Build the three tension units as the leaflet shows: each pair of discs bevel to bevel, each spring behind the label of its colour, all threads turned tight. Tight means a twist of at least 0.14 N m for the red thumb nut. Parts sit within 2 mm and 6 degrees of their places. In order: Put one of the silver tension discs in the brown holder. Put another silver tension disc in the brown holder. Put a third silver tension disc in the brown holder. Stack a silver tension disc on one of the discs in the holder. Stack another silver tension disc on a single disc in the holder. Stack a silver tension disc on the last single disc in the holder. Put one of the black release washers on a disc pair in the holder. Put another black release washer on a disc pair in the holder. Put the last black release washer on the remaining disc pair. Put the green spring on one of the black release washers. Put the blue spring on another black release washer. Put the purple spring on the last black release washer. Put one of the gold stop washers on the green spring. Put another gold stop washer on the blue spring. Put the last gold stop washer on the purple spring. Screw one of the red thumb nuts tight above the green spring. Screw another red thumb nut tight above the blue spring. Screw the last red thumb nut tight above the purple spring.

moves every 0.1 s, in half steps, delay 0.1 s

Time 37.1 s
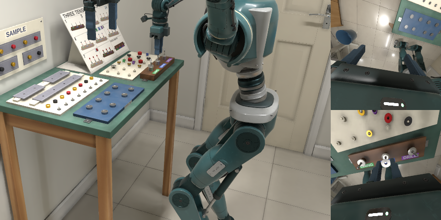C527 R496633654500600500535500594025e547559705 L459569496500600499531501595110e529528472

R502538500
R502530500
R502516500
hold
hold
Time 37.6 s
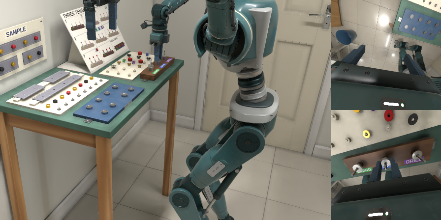C527 R496641654500600500535500594025e545561705 L459569496500600499531501595110e529528472

R502500500500500500511
hold
R500500500
hold
R498498500
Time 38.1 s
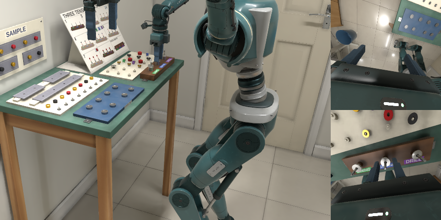C527 R496641654500600500535500594036e545561705 L459569496500600499531501595110e529528472

R500486500
R496470500
R480452498
R458446495
R429468490
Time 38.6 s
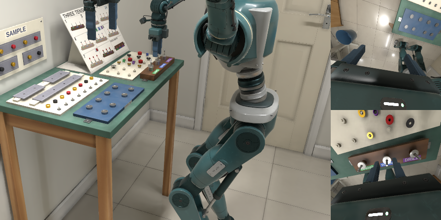C527 R494633654500600500535500594036e546559705 L459569496500600499531501595110e529528472

R405498488e433498454
R393520486
R391524486
R393526486
R395528487
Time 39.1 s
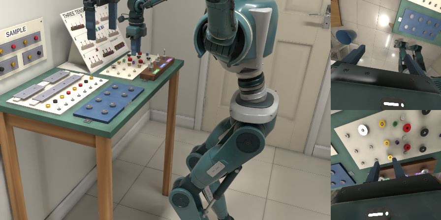C527 R468634651501600500535500594036e529560693 L459569496499600499531501595110e529528472

R399530487
R409530488
R437530491
R466530496
R488518501
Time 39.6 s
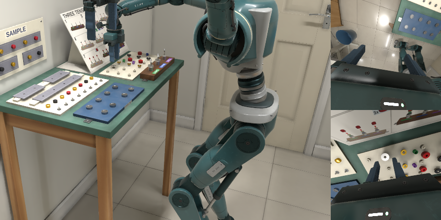C527 R446642648501600500535500594036e514570676 L459569496500600499531501595110e529528472

hold
R500500500500500500500
hold
hold
R500512502
R502522502
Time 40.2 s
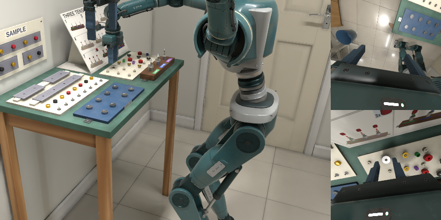C527 R446643648501600500535500594036e513572675 L459569496500600499531501595110e529528472

R502524500
R502520500
R500512500
hold
hold
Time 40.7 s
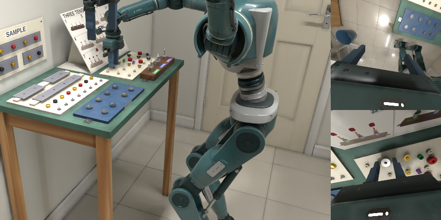C527 R446648648501600500535500594036e513574675 L459569496500600499531501595110e529528472

R500500500500500500485
hold
hold
hold
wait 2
R500488500
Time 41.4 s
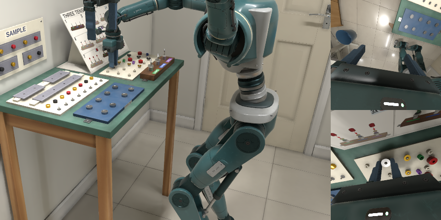C527 R446648648501600500535500594025e513574675 L459569496500600499531501595110e529528472

R504472500
R521454510e518460524
R544446521
R569456534
R588472540
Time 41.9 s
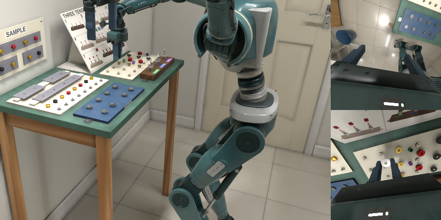C527 R452639651500600500535500594025e517567680 L459569496500600499531501595110e529528472

R596480545
R596480545
R596480545
R596480545
R598482545
